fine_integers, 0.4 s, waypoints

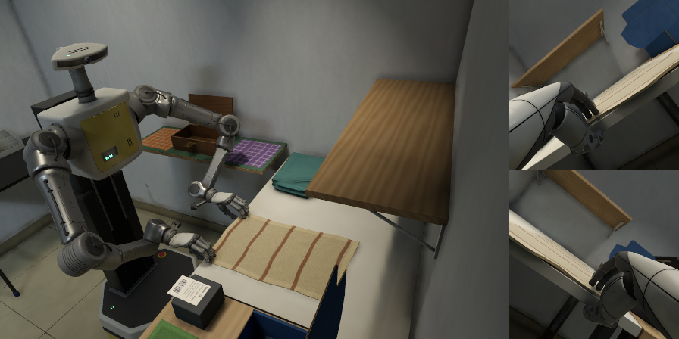R 544 -89 -3, 67 0 -75, 75 0 67, 37, tips 15 27 133, 24 79 136, 6 80 135, -11 78 131. L 543 162 -5, 66 0 -76, -76 0 -66, 33, tips 16 -35 132, 25 -84 135, 7 -85 135, -11 -83 132. Base. Camera 1187 -760 904, -43 74 -52, 89 45 -10
54440,-8861,-332,17983,17946,6846,3680,1472,2673,13330,2442,7940,13550,628,8006,13521,-1099,7846,13133,54312,16207,-549,-18024,18117,-6779,3332,1619,-3479,13168,2453,-8369,13512,656,-8492,13454,-1122,-8290,13153,0,0,0

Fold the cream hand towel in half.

54071,-8841,-330,17631,17614,7169,3844,1359,2220,13379,2513,7764,13560,679,7739,13524,-1155,7877,13139,54106,16149,-428,-17559,17680,-7297,4498,1388,-2281,13377,2470,-7937,13529,658,-8671,13509,-1120,-7939,13148,3,1,-1
